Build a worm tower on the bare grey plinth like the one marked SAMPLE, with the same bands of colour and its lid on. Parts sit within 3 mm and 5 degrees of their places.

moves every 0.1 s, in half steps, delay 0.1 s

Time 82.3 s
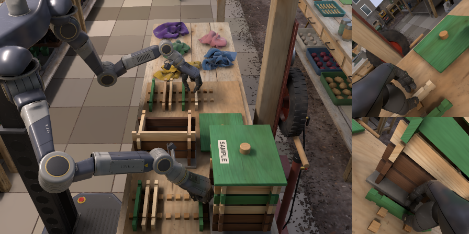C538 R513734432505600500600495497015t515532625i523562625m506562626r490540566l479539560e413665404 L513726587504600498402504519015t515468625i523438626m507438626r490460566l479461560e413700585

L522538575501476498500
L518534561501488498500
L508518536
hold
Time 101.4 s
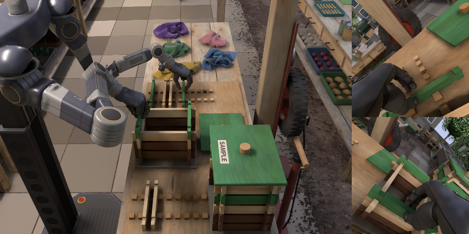C538 R458699506511599498599489496008t515536624i524558625m506558626r490542556l478542551e446650432 L503734603505600499400505503016t516469625i524438626m507438626r490460566l478461559e403704582

hold
hold
Rt500504499i500498499m500498499 L496512498
R498498499t500499500i500499500m500499500 L496526498
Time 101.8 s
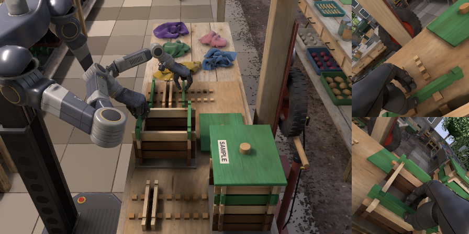C538 R458700506511599498599489496008t515536624i524558625m506558626r490542556l478542551e446651432 L503734603505600500400505503016t516469625i524438626m507438626r490460566l478461559e403704582

Rt500499500i500502500m500502500 L496526498501500498500
R498496499t500498500i500503500m500503500 L498518499t499494500i500506500m500505500
R496484498t500497500i500504500m500504500e504486497 L498510499i500507500m500506500
R497468492t500496500i500504500m500505500r500499502l500499501 L497502501t500493499i500508499m500506499
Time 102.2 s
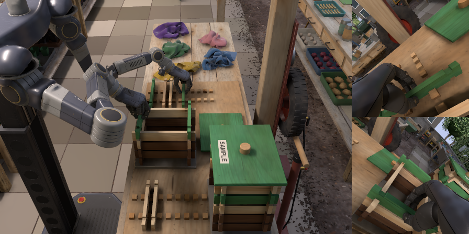C538 R458699506511599498599489496013t515533624i524561625m506561626r490542556l478542551e446651432 L502740603505600500400505503011t515466625i524441626m507441626r490460566l478461559e402704581

R505464464t500496500r500497503l501497503 Lt500496499i499504499m500502499
R514470430t500501500i500499500m500499500r500499506l501498505 L498494499t501491497i498504498m499503498r500499499l501499499
R516490409r500499504l500499503e433476391 L498474495500504500500t501488496i498506498m499504498r500500497l501500497
R516510400501500503500r500500503l500500502e411480386 L497448489500512500500l501500497
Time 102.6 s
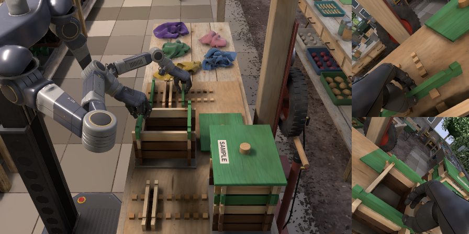C538 R460692496511599498599489496018t515531624i524563625m506564626r490540561l479539555e442646423 L502739603505600500400505504008t515465625i524442626m506442626r490460565l479461559e402704581

R516528400r500500502l500500502e397486395 L492430471502522501500t501490497i499506498r500500497l501500497
R516538405501500503500r500500502e392490412 L489420452502530501500r500500497
R515548406500500504500t500499500r500500502l501500502e397488433 L486422436500534500500m500505498r500500497l500500498
R518552410r500500502 L486426427500536500500
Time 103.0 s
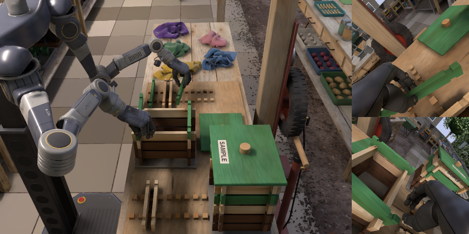C538 R464699474508600499600492496015t515532624i524562625m506562626r490540563l478539557e420643400 L501724595505600500403505522008t515465625i524443626m506442626r490460561l480461555e405703583

R518556414501498503500r500500502l500500502 L486432423499536502500r500500497l500500498
R514560417 L485436420499536502500e527486517
R515562420501500503500l500500501 L484440417499536502500
R514564422e458498489 L482442418500536500500r499499498l500499499
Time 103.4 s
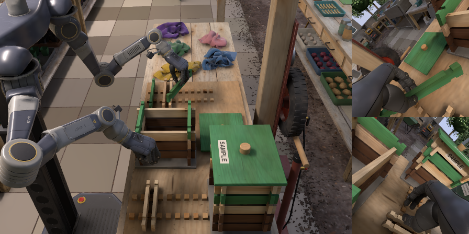C538 R468713455506600499600494497015t515532624i524562625m506562626r490540566l478539559e400642391 L498709577504600499412504548008t515465625i524443626m506442626r491460558l479461553e409701586

R515566424501500503500e473500495 L483444417500536500500
R513568428501500503500 L484448413499536502500
R511564440 L483450412499536502500r500498499l500499499
R507554456 L481454411498536499500
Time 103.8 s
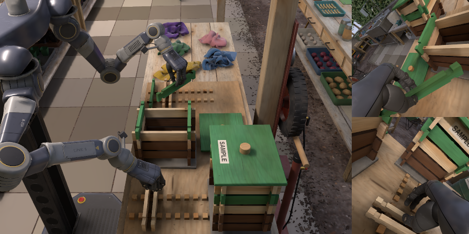C538 R471726440504600500600496497015t515532624i524562625m506562626r490540566l479539559e392642390 L495698561504600498427504568008t515465625i524443626m506442626r490459557l479460552e418697587

R501530476 L482456409498536499500
R498508495 L482458409499536502500
L480464408499536502500
L481468407500536500500
